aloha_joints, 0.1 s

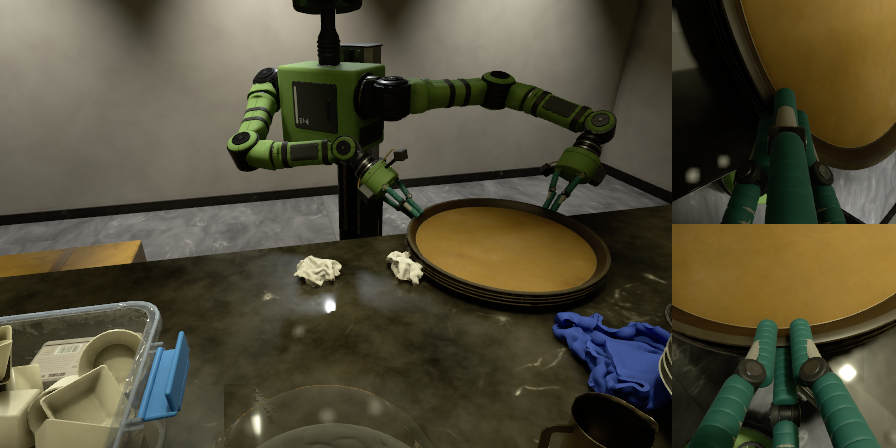R joints 64 -19 -93 94 -141 45 2, 234 373 904, 0 84 -54, 86 28 42, 11. L joints 88 145 -103 72 142 -81 -11, 41 632 906, 68 -20 -70, 67 -22 71, 10. Torso joints 669. Camera 1061 745 1333, -72 -53 -45, -58 82 -3
[1.543, 2.535, -1.801, 1.257, 2.472, -1.419, -0.194, 0.09, 1.123, -0.339, -1.629, 1.639, -2.457, 0.785, 0.037, 0.11, 0.669]

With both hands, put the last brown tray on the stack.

[1.547, 2.520, -1.811, 1.244, 2.469, -1.425, -0.194, 0.00, 1.125, -0.335, -1.636, 1.628, -2.437, 0.758, 0.013, 0.00, 0.670]
